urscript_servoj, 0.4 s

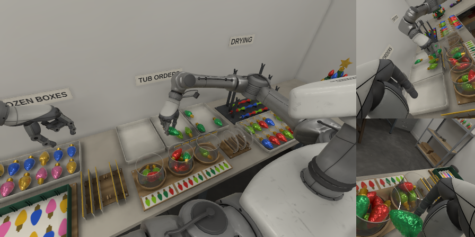R joints 86 32 -63 94 116 -72 -44, 554 90 162, 0 0 -100, -52 86 0, 22, tips 14 24 134, 16 76 135, 7 49 67, -12 46 60. L joints 76 104 -58 92 146 -79 -56, 522 480 314, 6 -16 -99, -36 92 -17, 28, tips 14 -21 134, 17 -81 136, 7 -47 80, -11 -44 71. Torso joints 590. Base. Camera 31 328 685, 69 -37 -62, -46 -89 2
servoj([1.5082, 0.5610, -1.0982, 1.6487, 2.0332, -1.2513, -0.7638]) # right
rq_move(201) # right
set_thumb([0.014, 0.024, 0.134]) # right
set_index([0.016, 0.076, 0.135]) # right
set_middle([0.007, 0.049, 0.067]) # right
set_ring([-0.012, 0.046, 0.060]) # right
servoj([1.3189, 1.8096, -1.0052, 1.6113, 2.5556, -1.3755, -0.9811]) # left
rq_move(187) # left
set_thumb([0.014, -0.021, 0.134]) # left
set_index([0.017, -0.081, 0.136]) # left
set_middle([0.007, -0.047, 0.080]) # left
set_ring([-0.011, -0.044, 0.071]) # left
set_torso([0.590])
set_base([0.000, 0.000, 0.0000])

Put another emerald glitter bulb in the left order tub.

servoj([1.5788, 0.2349, -1.0675, 1.4210, 2.1054, -1.4856, -1.1120]) # right
rq_move(238) # right
set_thumb([0.015, 0.037, 0.131]) # right
set_index([0.018, 0.064, 0.133]) # right
set_middle([0.007, 0.048, 0.068]) # right
servoj([1.3063, 1.8138, -1.0127, 1.6230, 2.5594, -1.3574, -0.9937]) # left
set_thumb([0.013, -0.021, 0.134]) # left
set_middle([0.007, -0.047, 0.079]) # left
set_torso([0.598])
